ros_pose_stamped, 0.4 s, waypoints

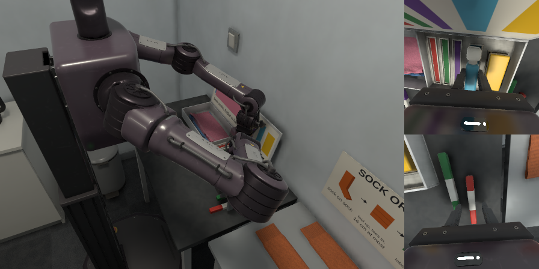R 353 -227 38, -1 0 -100, -7 -100 0, 48. L 501 -61 63, 0 11 -99, 0 -99 -11, 27. Base. Camera 7 -695 847, 34 68 -65, 90 -43 3
right_pose: {position: {x: 0.3532, y: -0.2269, z: 0.0381}, orientation: {x: -0.999, y: 0.036, z: 0.003, w: 0.002}}
right_gripper: {position: 0.0482}
left_pose: {position: {x: 0.5009, y: -0.0610, z: 0.0631}, orientation: {x: -0.999, y: 0.002, z: 0.001, w: 0.054}}
left_gripper: {position: 0.0274}
base: {forward: 0.0000, left: 0.0000, turn_left: 0.000}

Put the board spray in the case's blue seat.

right_pose: {position: {x: 0.3559, y: -0.2260, z: 0.0201}, orientation: {x: -0.999, y: 0.036, z: 0.001, w: 0.002}}
right_gripper: {position: 0.0313}
left_pose: {position: {x: 0.5009, y: -0.0610, z: 0.0491}, orientation: {x: -0.999, y: 0.002, z: -0.001, w: 0.054}}
left_gripper: {position: 0.0213}
base: {forward: -0.0002, left: 0.0007, turn_left: 0.000}
